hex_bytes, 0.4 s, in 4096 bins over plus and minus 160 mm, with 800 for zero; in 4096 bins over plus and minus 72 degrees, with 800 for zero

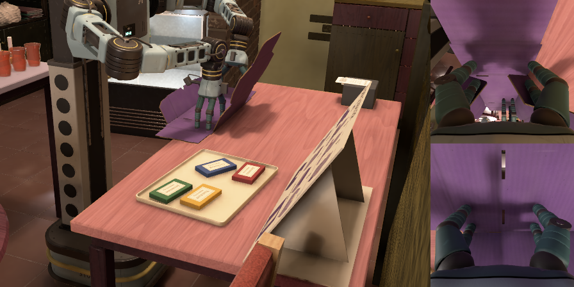R 3 571 1543, -1 100 0, 37 0 93, 99, tips 19 -58 131, 19 57 131, -19 60 131, -19 -58 131. L 77 546 1803, -12 94 -32, 93 0 -36, 82, tips 19 49 131, 19 -49 131, -19 -49 131, -19 51 131. Base. Camera 1366, 1 39 92, 100 -3 0

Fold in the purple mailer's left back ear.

8027FC8018008008001A48008008008008008008007E580480080080064C7EA8E47F886A7FA0338018758018007868028007667F68008BB7E8800800800
